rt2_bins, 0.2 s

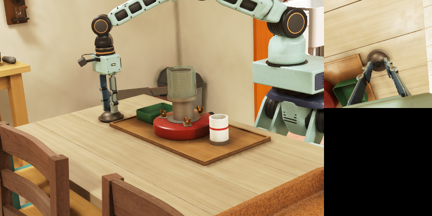R 606 -299 50, 0 0 -100, -2 -100 0, 40. Base. Camera 1494 1187 547, -57 -77 -29, -79 61 -7

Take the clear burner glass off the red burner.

0 128 128 146 128 128 128 181 128 128 128
